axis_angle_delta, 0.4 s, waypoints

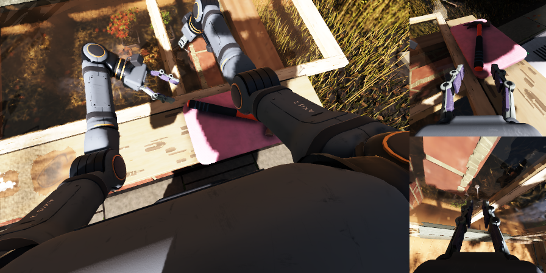R 773 -140 475, 53 24 -81, -49 87 -7, 21. L 517 -30 514, -33 -80 -51, -88 45 -13, 59. Camera 111 -18 1019, 38 -12 -92, -30 -95 0

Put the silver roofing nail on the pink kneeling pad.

right position: 0.3 0.0 -2.2; rotation: 0.55 -0.84 -0.01 0.6
left position: 1.6 3.5 2.1; rotation: -0.79 -0.09 0.61 1.3
